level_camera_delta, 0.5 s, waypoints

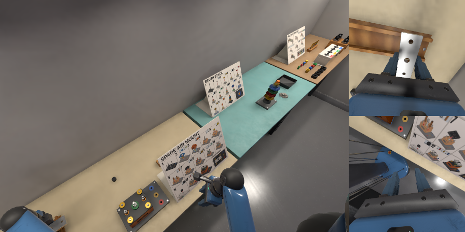R 122 752 208, -31 95 2, 20 5 98, 44. L -551 881 112, 0 100 -1, -63 0 78, 44. Base. Camera 1765, 0 74 67, 100 0 0

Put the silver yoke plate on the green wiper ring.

R501500500500500500500 L664431548499499499490
